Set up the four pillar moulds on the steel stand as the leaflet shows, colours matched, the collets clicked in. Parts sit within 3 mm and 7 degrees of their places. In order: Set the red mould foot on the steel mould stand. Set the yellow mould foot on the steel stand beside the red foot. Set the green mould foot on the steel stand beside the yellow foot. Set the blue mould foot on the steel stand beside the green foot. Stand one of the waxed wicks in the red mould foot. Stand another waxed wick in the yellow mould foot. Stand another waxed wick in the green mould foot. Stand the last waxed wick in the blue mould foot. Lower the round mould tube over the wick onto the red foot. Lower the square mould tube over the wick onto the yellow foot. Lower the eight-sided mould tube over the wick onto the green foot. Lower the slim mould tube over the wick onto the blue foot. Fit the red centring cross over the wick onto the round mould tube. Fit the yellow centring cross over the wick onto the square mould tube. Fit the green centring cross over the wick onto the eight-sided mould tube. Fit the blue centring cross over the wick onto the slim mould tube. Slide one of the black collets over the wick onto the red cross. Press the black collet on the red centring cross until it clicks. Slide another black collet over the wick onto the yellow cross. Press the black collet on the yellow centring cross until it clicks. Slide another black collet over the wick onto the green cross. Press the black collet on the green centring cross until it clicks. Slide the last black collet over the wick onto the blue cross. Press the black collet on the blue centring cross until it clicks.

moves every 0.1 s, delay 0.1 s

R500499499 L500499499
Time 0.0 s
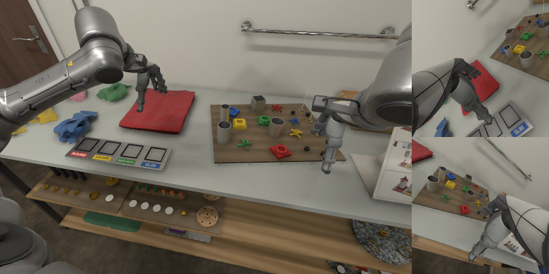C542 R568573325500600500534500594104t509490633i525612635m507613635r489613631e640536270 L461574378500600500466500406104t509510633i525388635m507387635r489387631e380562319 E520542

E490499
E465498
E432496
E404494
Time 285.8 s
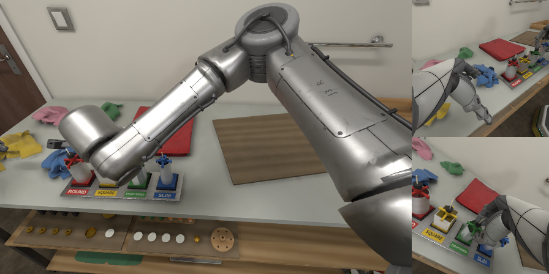C540 R447598342494600505505495600027t515528634i526572635m507572634r489543571e530520339 L347594336548587486470501405104t509510633i525388635m507387635r489387631e354572247 E485540

R503517498
hold
Rm500503503
R503513498i500502501
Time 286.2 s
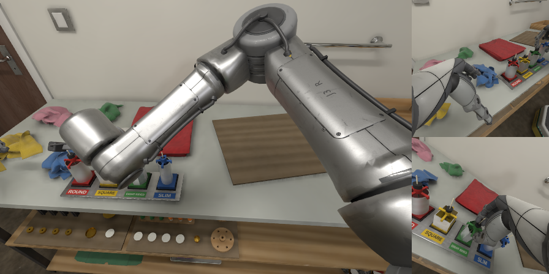C540 R447598343493600507505493600027t515528634i525571635m507571633r489543571e530520339 L347594337548587486470501405104t509510633i525388635m507387635r489387631e354572247 E485540

R502507498
R502501498m500504504
R502495498
R502493499
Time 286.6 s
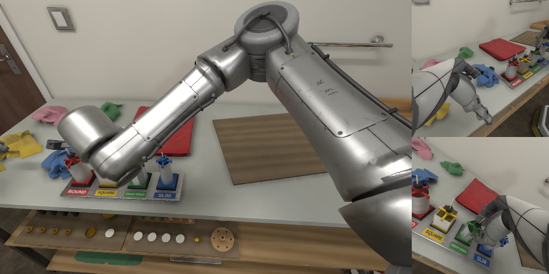C540 R448597342494600505504495600028t515528634i525573636m507572635r489543571e530519339 L347594336548587485470500404104t509510633i525388635m507387635r489387631e355572247 E485540

R502494499
Ri500499500m500499499
Rm500498498
Rm500498498
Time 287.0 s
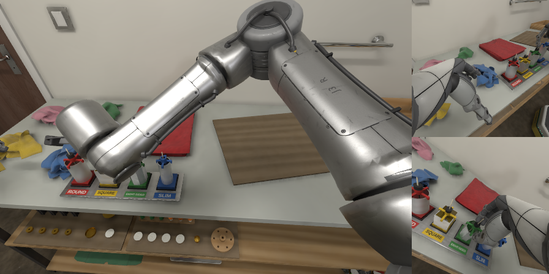C540 R448596341494600504504496600029t515528634i525573636m507574637r489543571e531518338 L347594336548587486470500404104t509510633i525388635m507387635r489387631e355572246 E485540

R501495500t500498500i500502500m500502499
R501487499t499495500i500506500m500506500
R503480499t499491500i500509500m500509500
R506477500i500508500m500507500
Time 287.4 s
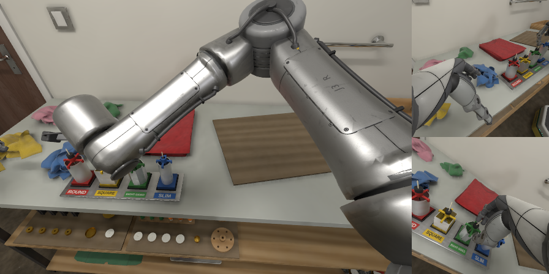C540 R448592341494600504504497600036t514525634i525576636m507577636r489543571e532517338 L347594336548587485470500405104t509510633i525388635m507387635r489387631e355572246 E485540

R515478504e514486498
R528484508e527488501
R541491512e540494505
R550498515e548499506
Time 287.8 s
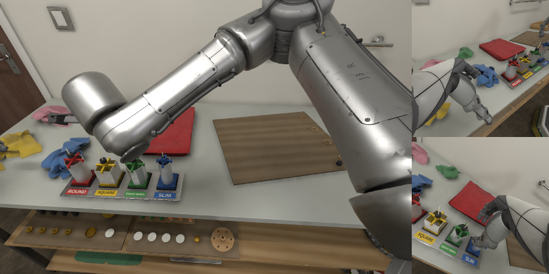C540 R456584344494600504504496600047t513519634i525583636m507582636r489543571e540510338 L347594336548587486470500405104t509510633i525388635m507387635r489387631e355572246 E485540

R554503516500501500500e551503504
R554506515e552506502
R553507515e552507499
R553508515e553509496
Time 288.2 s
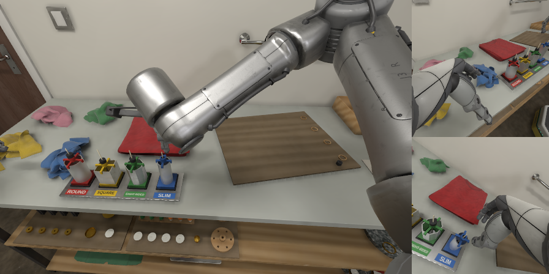C540 R478586351494600504505496600047t513519634i525583636m507582636r489543571e562511339 L347594336548587485470500405104t509510633i525388635m507387635r489387631e354572246 E485540

R554510515500501499500e553510493
R554511515e552512490
R554511514e552511486
R554510513500501500500e552510482
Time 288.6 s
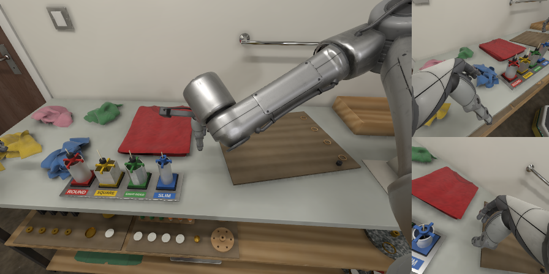C540 R501590358494600504506496600047t513519634i525583636m507582636r489543571e586515336 L347594336548587486470500404104t509510633i525388635m507387635r489387631e354572246 E485540

R554510511e550510478
R555511510e549510474
R555510509e548509470
R555510508500501500500e544508468
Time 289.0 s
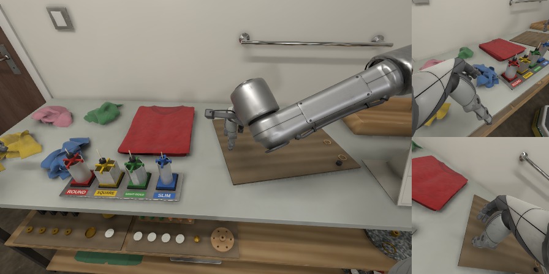C540 R524595363494600504506497600047t513519634i525583636m507582636r489543571e608519326 L347594336548587486470500404104t509510633i525388635m507387635r489387631e354572246 E485540

R555511506e540508466
R555511505500501500500e537506464
R555510504
R556510503
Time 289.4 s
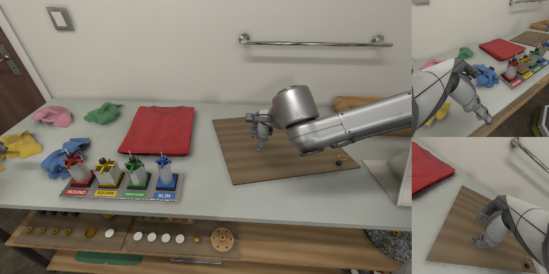C540 R548600366494600504507497600047t513519634i525583636m507582636r489543571e627522310 L347594336548587486470500405104t509510633i525388635m507387635r489387631e354572246 E485540

R556510502500501500500
R555510501
R555510500
R555511498500501499500
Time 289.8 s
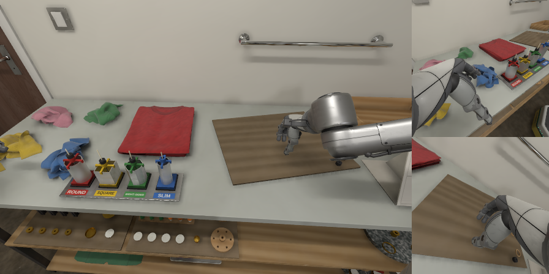C540 R571605367494600504508497600047t513519634i525583636m507582636r489543571e639523292 L347594336548587486470500404104t509510633i525388635m507387635r489387631e354572246 E485540

R555511497
R555510497501501500500
R556510498
R555510498500501500500
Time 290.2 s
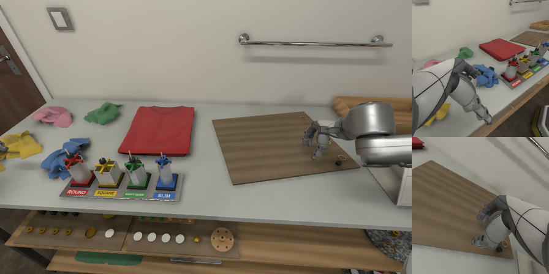C540 R595609366495600504509496600047t513519634i525583636m507582636r489543571e645522277 L347594336548587486470500404104t509510633i525388635m507387635r489387631e354572246 E485540

R553510497
R550509497e503500484
R541507498e502503490
R528504499
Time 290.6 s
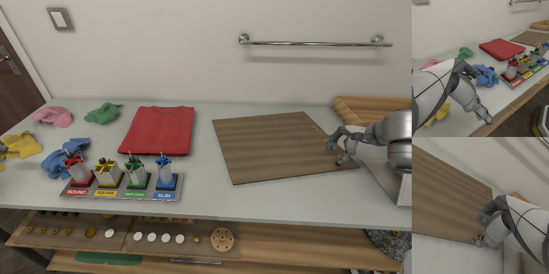C540 R617614365495600504510497599047t513519634i525583636m507582636r489543571e647521267 L347594336548587485470500404104t509510633i525388635m507387635r489387631e354572247 E485540

R517502498
hold
R501499499
hold
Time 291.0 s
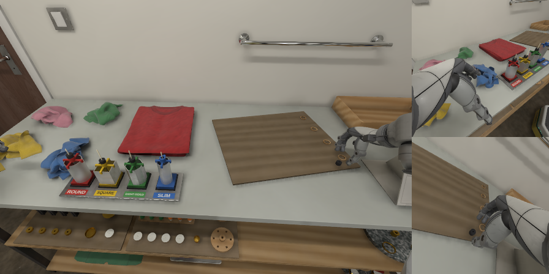C540 R623615365495600504510497599047t513519634i525583636m507582636r489543571e648521265 L347594336548587485470500404104t509510633i525388635m507387635r489387631e354572247 E485540

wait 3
R499500500
hold
hold
R500499499
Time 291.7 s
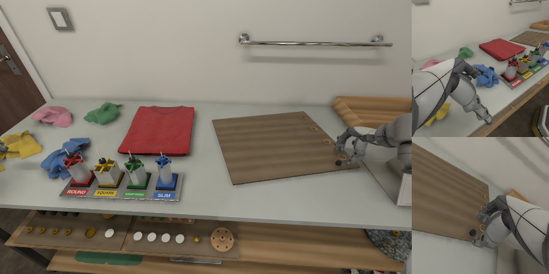C540 R623615365495600504510497599047t513519634i525583636m507582636r489543571e648521265 L347594336548587485470500404104t509510633i525388635m507387635r489387631e354572247 E485540

hold
R500500499t501504500i500498500m500498500
R500504499t501507500i500494500m500494500
R501510498
R501515498t501505500i500494500m500494500
R501518498t500501500i500499500m500499500
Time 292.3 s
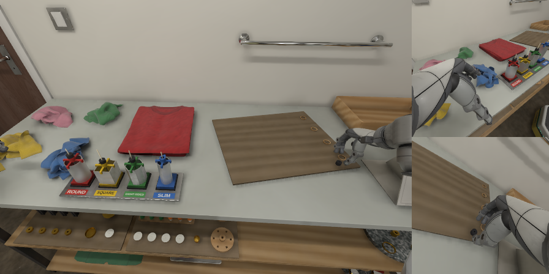C540 R623617365495600504510497599037t514525634i525578636m507578636r489543571e648521266 L347594336548587485470500404104t509510633i525388635m507387635r489387631e354572247 E485540

R500515499t500505499i500497499m500497499r500500499
R501509499t500501500i500498500m500498500r500500501
Rt500502500m500498500r500500501
Rt500505499i500497500m500497499r500500499
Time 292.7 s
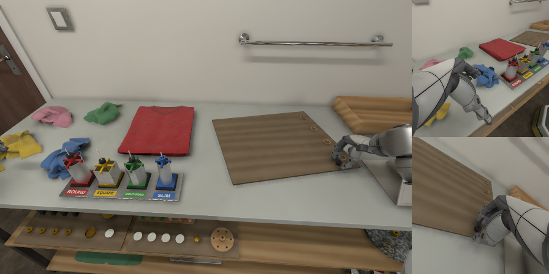C540 R623623365495600504510497599029t515529634i525574635m507574635r489543571e647522270 L347594336548587485470500404104t509510633i525388635m507387635r489387631e354572246 E485540

Rt500499500i500499500m500499500r500500499
Rt500499500r499500500
Rt500499501i500499500m500500501r500500501
Rt501504500i500495500m500496500
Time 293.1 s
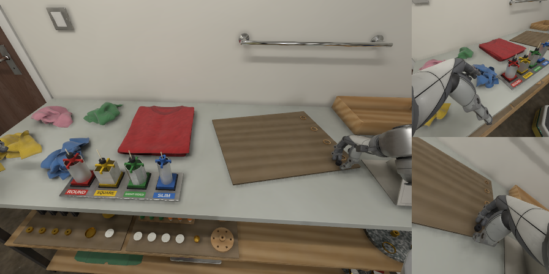C540 R623624365495600504510497599027t515529634i525573635m507573635r489543571e647522270 L347594336548587485470500404104t509510633i525388635m507387635r489387631e354572247 E485540

Rt501508500i500491500m500492500
Rt501505500i500495500m500494500
Rt501504500i500495500m500495500
Rt501504500i500496500m500496500
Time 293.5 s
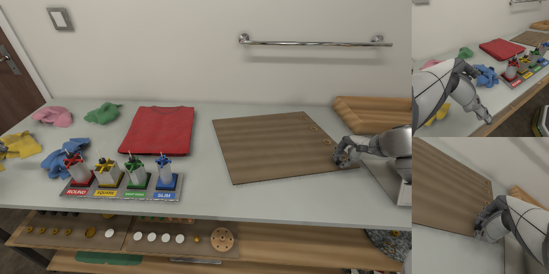C540 R623624365495600504510497599014t516535634i525565636m507566636r489543571e647522270 L347594336548587485470500404104t509510633i525388635m507387635r489387631e354572247 E485540

Rt500500499i500499500m500499500
Rt500504499i500498499m500498499r500500499
Rt501509497i499496498m500496497r500500497
Rt501511497i499495498m500495497
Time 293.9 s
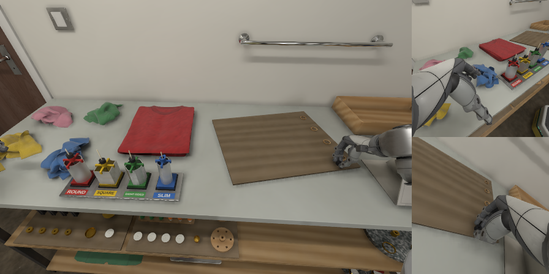C540 R623624365495600504510497599011t516536634i526563635m507564635r489544571e647522270 L347594336548587485470500404104t509510633i525388635m507387635r489387631e354572247 E485540

Rt501510497r500500497
Rt501510497r500500497
Rt500510498r500500497
Rt500509498r500500497
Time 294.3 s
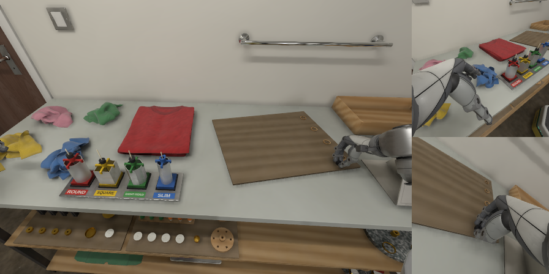C540 R623624365495600504510497599009t516538634i525563635m507563634r489544567e647522270 L347594336548587485470500405104t509510633i525388635m507387635r489387631e354572247 E485540

Rt500509497r500501497
Rt500509497r500501497
R500493499t500509497r500501497
R498488499t500509497
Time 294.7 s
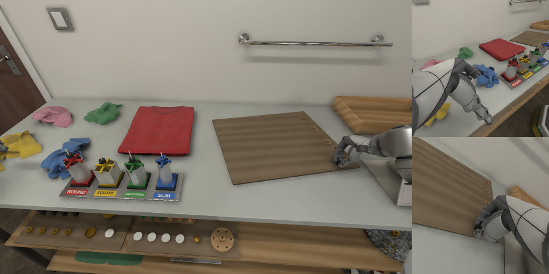C540 R623623365495600504510497599009t516538634i525563635m507563635r489545563e647522270 L347594336548587485470500404104t509510633i525388635m507387635r489387631e354572247 E485540

R490487499t500509497r500501498
R480488501t500509497
R466488502t500509497r499502499
R455487502t500509497m499496499
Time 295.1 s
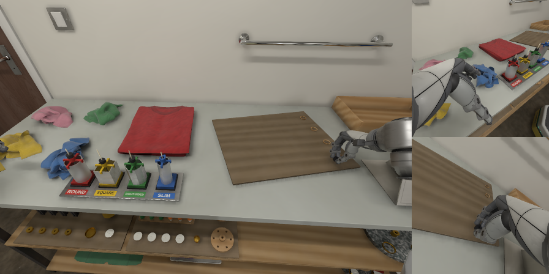C540 R617618365495600504510497599009t516538634i525563635m507563635r489546561e647522269 L347594336548587485470500404104t509510633i525388635m507387635r489387631e354572247 E485540

R449487502t500509497
R447487502500499500500t500509498
R447487503t500509497
R447487503t500509497
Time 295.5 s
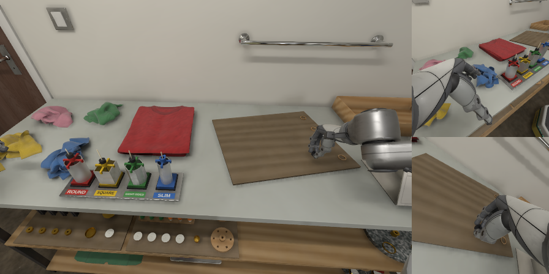C540 R595613367495600504509496600009t517538634i525563635m506563635r488547560e646522276 L347594336548587485470500405104t509510633i525388635m507387635r489387631e354572247 E485540

R447488502500499500500t500509497i499494498m500495498
R447488501t500509497e484500538
R447488500t500509497e480498540
R448487498t500509497e477498540
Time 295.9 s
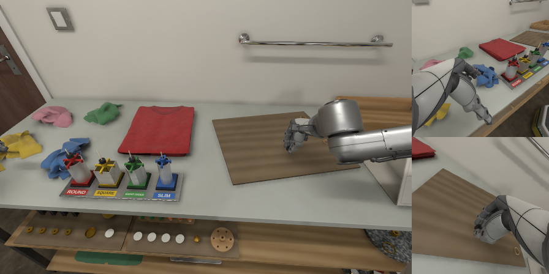C540 R572608368495600504509496600009t517538634i526563635m506563635r488547560e641524290 L347594336548587485470500405104t509510633i525388635m507387635r489387631e354572246 E485540

R447488496500499500500t499510497e475498540
R447488496t499510497e471497541
R447488494500499500500t499510497e467498541
R447488492t499510497e465494539
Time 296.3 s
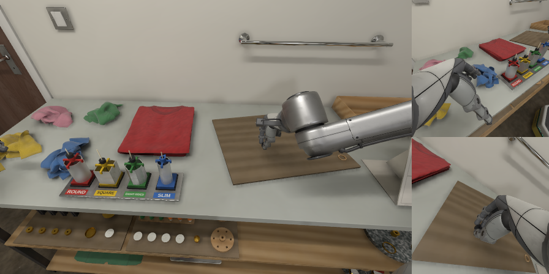C540 R549603367495600504508496600009t517538634i526563635m506563635r488547560e630522306 L347594336548587485470500405104t509510633i525388635m507387635r489387631e354572246 E485540

R448488491500499501500t499510497
R449487490t499510497
R449488488500499500500t499510497
R449488486t499510497e451490530
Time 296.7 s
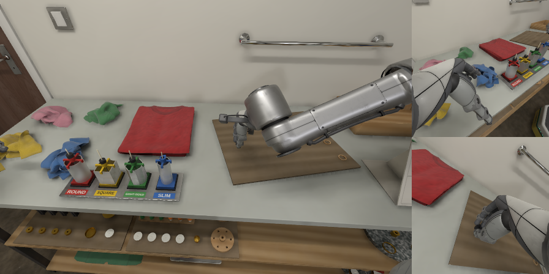C540 R526598363495600504507496600009t517538634i526563635m506563635r488547560e615520322 L347594336548587485470500405104t509510633i525388635m507387635r489387631e354572246 E485540

R449488485500499500500t499510497e449487526
R450487484t499510497e448488522
R451488483t499510497e447490519
R451488482t499510497e447491516
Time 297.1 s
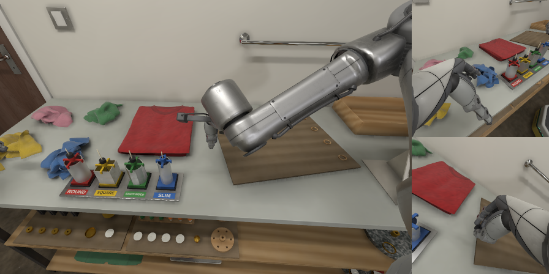C540 R504592356495600504506496600009t517538634i526563635m506563635r488547560e593515333 L347594336548587485470500405104t509510633i525388635m507387635r489387631e354572246 E485540

R451488482500499501500t499509497e447492512
R451488483t499509497e447491508
R454488484t498510497
R459489485500499500500t498510497
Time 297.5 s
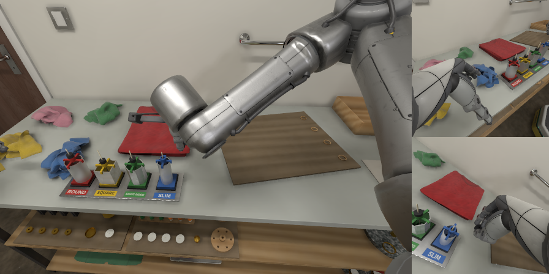C540 R483588349495600504505496600009t517538634i526563635m506563635r488547560e570511338 L347594336548587485470500405104t509510633i525388635m507387635r489387631e354572246 E485540

R470492489t498510497
R481494493t498510497
R492497496t498510497
R499499498t498510497
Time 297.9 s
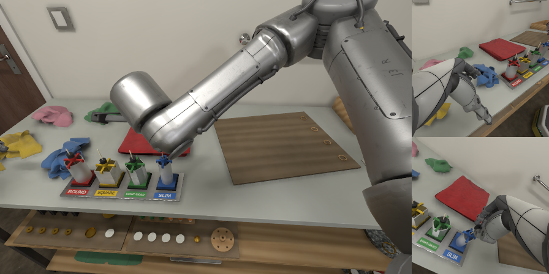C540 R471585345495600504505496600009t517538634i526563635m506563635r488547560e556509339 L347594336548587485470500405104t509510633i525388635m507387635r489387631e355572246 E485540

Rt498510497
Rt498510497
Rt498510497
Rt498510497
R502499499t498510497
R503499499t498510497
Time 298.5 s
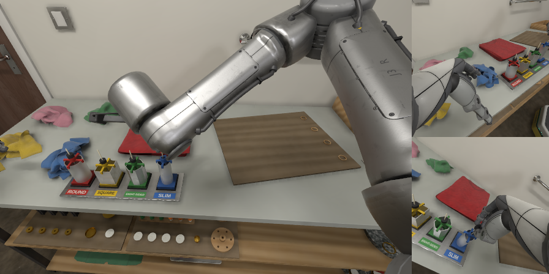C540 R470585345495600504504496600009t517538634i526563635m506563635r488547560e555509339 L347594336548587485470500404104t509510633i525388635m507387635r489387631e355572246 E485540

Rt498510497
Rt498510497
Rt497510497
Rt497510497
R502500499t497510497
R502503499500500499500t497510497
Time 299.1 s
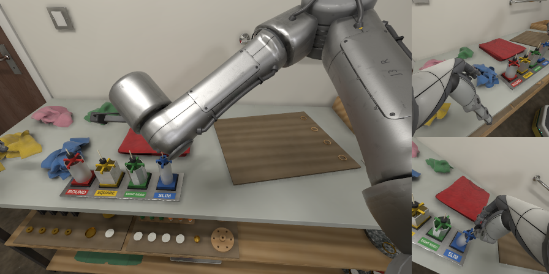C540 R471585345495600504504496600009t516538634i526563635m506563635r488547560e555509339 L347594336548587485470500405104t509510633i525388635m507387635r489387631e355572246 E485540

R502504499t497510497
R502505499t497510497
R502505499t497510497i499495499
R501505500t497510497
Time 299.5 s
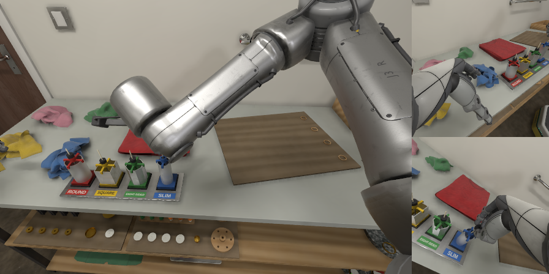C540 R471588345496600504504497600009t516538634i526563635m506563635r488547560e555510339 L347594336548587485470500405104t509510633i525388635m507387635r489387631e355572246 E485540

R501504500t497510497
R501505499t497510497e496501500
R502505499t497510497e497502500
R501504499t497510497i499495498
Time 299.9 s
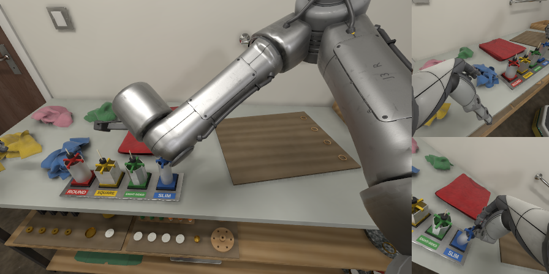C540 R471590345496600504505497600009t516538634i525563635m506563635r488547560e554511340 L347594336548587485470500405104t509510633i525388635m507387635r489387631e354572246 E485540

R501504500t497510497
R502505500t497510497
R502505499t497510497
R501505499t496510497
